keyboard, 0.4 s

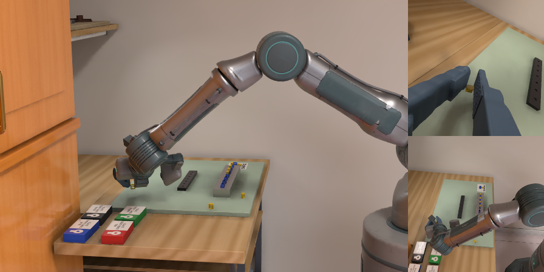R -191 485 1740, -22 50 84, 97 0 25, 12. Base. Camera 536, 0 21 98, 100 1 0

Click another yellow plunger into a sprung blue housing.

> d23 r9 w5 k15 e18 j11 x3
